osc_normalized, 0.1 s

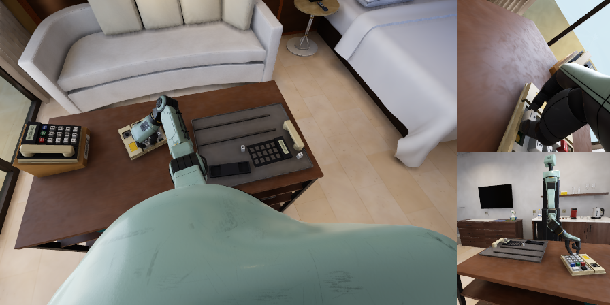R 703 173 841, 21 17 -96, -21 97 13, 7, tips 20 38 148, 21 74 150, 9 54 76, -13 51 68. Base. Head -20 60. Camera 92 -23 1646, 46 -17 -87, -35 -94 0

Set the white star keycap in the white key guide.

[0.000, 0.000, -0.003, 0.000, 0.000, 0.000, 1.00, -0.008, -0.034, 0.009, -0.005, 0.031, 0.010, 0.000, 0.000, 0.000, 0.000, 0.000, 0.000, 0.000, 0.000, 0.000, 0.000, 0.000]
